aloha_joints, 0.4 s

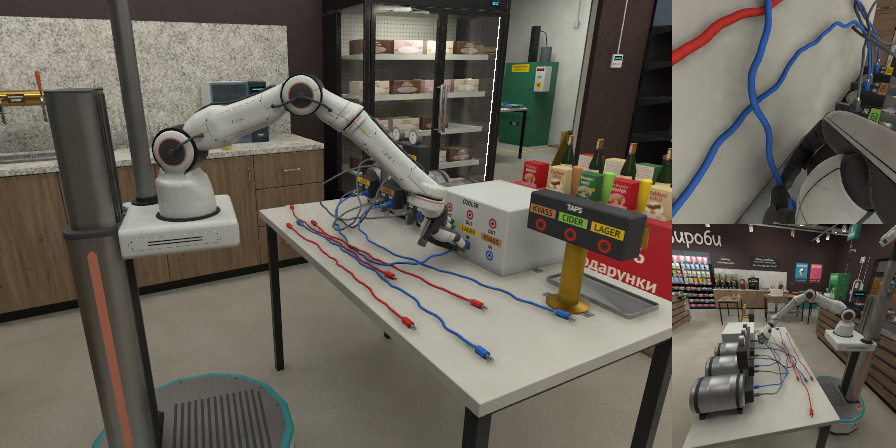R joints 21 61 73 -95 -54 -3, 843 -126 844, 80 -6 -60, -15 94 -30, 0, tips 30 54 155, 27 74 156, 10 64 89, -14 61 80, -31 60 72. Torso joints 591. Base. Camera 107 -1267 1362, 27 91 -32, 96 -29 -1
[0.361, 1.073, 1.269, -1.660, -0.942, -0.054, 0.00, 0.030, 0.054, 0.155, 0.027, 0.074, 0.156, 0.010, 0.064, 0.089, -0.014, 0.061, 0.080, -0.031, 0.060, 0.072, 0.591, 0.000, 0.000, 0.000]

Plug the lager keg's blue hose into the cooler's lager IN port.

[0.358, 0.987, 1.357, -1.654, -0.939, -0.061, 0.00, 0.024, 0.054, 0.155, 0.026, 0.080, 0.157, 0.009, 0.062, 0.100, -0.014, 0.058, 0.089, -0.030, 0.056, 0.083, 0.591, 0.000, 0.000, -0.001]
